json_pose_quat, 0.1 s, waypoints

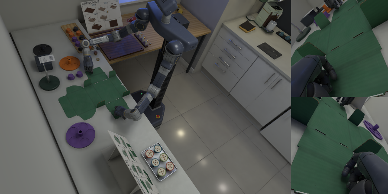R 530 -215 1, 3 15 -99, 22 96 16, 27, tips 16 18 107, 16 75 107, 6 43 74, -10 40 66, -21 39 59. L 510 279 1, 5 -15 -99, -29 94 -16, 27, tips 16 -18 107, 16 -76 108, 6 -44 75, -10 -41 66, -21 -39 60. Base. Camera 964 964 1334, -43 -44 -79, -84 52 16
{"right": {"position": [0.530, -0.215, 0.001], "rotation": [0.009, 0.112, 0.991, 0.078], "gripper": 0.027, "thumb": [0.016, 0.018, 0.107], "index": [0.016, 0.075, 0.107], "middle": [0.006, 0.043, 0.074], "ring": [-0.010, 0.040, 0.066], "little": [-0.021, 0.039, 0.059]}, "left": {"position": [0.510, 0.279, 0.001], "rotation": [0.012, -0.150, 0.986, -0.079], "gripper": 0.027, "thumb": [0.016, -0.018, 0.107], "index": [0.016, -0.076, 0.108], "middle": [0.006, -0.044, 0.075], "ring": [-0.010, -0.041, 0.066], "little": [-0.021, -0.039, 0.060]}, "base": [0.000, 0.000, 0.000]}

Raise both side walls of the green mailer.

{"right": {"position": [0.530, -0.208, 0.014], "rotation": [0.011, 0.112, 0.990, 0.086], "thumb": [0.016, 0.017, 0.107], "index": [0.016, 0.076, 0.107]}, "left": {"position": [0.510, 0.272, 0.013], "rotation": [0.013, -0.150, 0.985, -0.085], "thumb": [0.017, -0.018, 0.107], "middle": [0.007, -0.044, 0.074], "ring": [-0.010, -0.040, 0.066], "little": [-0.021, -0.039, 0.059]}}
